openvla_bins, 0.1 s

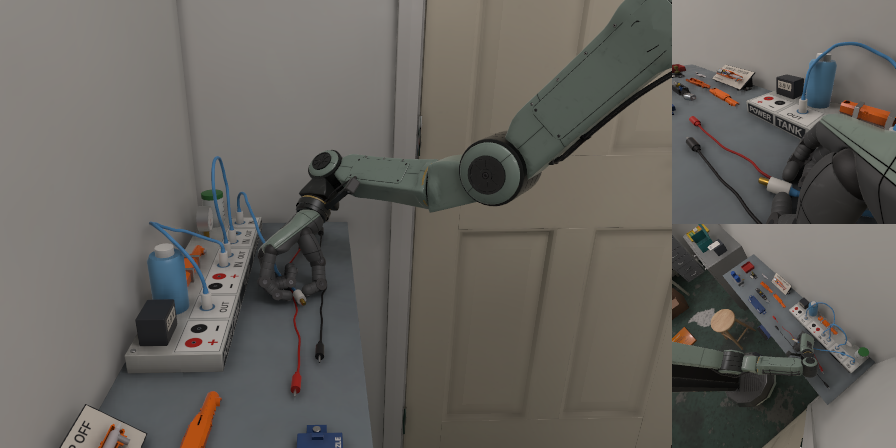R -66 132 930, 21 96 -18, -90 11 -42, 7, tips 23 37 128, 24 74 130, 8 53 89, -13 48 79. Base. Camera 467, 0 -93 -37

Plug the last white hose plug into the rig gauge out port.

128 128 128 128 128 128 5 128 128 128 128 127 128 128 128 128 128 128 128 128 128 128
